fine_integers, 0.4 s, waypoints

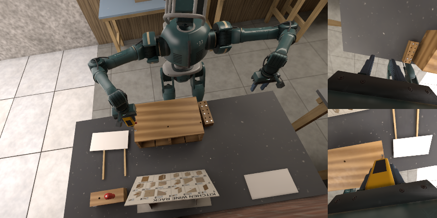R 452 -375 298, 1 -1 -100, 6 -100 1, 42. L 378 336 317, 0 0 -100, 0 -100 0, 44. Base. Camera 862 -168 1105, -49 -2 -87, 11 99 -8
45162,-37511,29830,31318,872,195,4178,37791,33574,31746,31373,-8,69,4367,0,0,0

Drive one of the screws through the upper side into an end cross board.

45205,-37683,28040,31468,128,-14,3216,38007,33496,31723,31389,-8,29,4367,23,27,-6
